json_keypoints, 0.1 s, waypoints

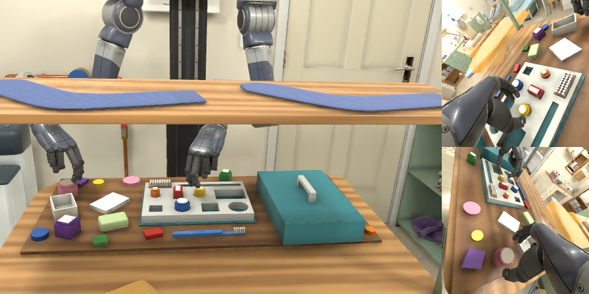R 434 -336 77, 0 0 -100, 64 77 0, 66, tips 15 8 125, 24 87 125, 6 89 125, -10 40 65, -21 39 59. L 492 8 83, 1 -1 -100, -87 50 -1, 40, tips 15 -19 124, 24 -74 125, 6 -74 126, -10 -41 60, -21 -39 55. Base. Camera 1468 -67 541, -93 12 -35, 11 99 4
{"right": {"points": [433.9, -336.7, 197.5, 406.2, -369.3, 77.4, 461.0, -303.4, 77.5], "thumb": [15.1, 7.5, 124.7], "index": [23.8, 86.9, 125.4], "middle": [6.0, 89.5, 125.3], "ring": [-10.1, 40.5, 65.3], "little": [-21.4, 38.9, 59.0]}, "left": {"points": [491.3, 8.9, 202.5, 466.0, 23.0, 82.2, 518.4, -7.2, 82.9], "thumb": [15.1, -18.8, 124.4], "index": [24.2, -74.2, 125.4], "middle": [6.4, -74.3, 125.7], "ring": [-10.1, -41.4, 60.4], "little": [-21.3, -39.0, 54.8]}, "base": [0.0, 0.0, 0.000]}

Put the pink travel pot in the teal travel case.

{"right": {"points": [433.6, -336.8, 193.2, 404.5, -371.2, 73.3, 462.5, -302.7, 73.2], "thumb": [15.1, 4.7, 124.7], "index": [23.7, 88.6, 125.3], "middle": [6.0, 89.0, 125.3], "ring": [-10.2, 40.6, 65.6], "little": [-21.1, 38.9, 58.7]}, "left": {"points": [485.6, 63.2, 262.4, 459.2, 78.1, 142.5, 511.2, 47.9, 142.3], "thumb": [15.1, -18.9, 124.4], "index": [24.2, -74.9, 125.4], "middle": [6.4, -74.9, 125.7], "ring": [-10.1, -38.9, 63.8], "little": [-21.3, -39.1, 57.4]}, "base": [-0.3, -0.3, 0.000]}
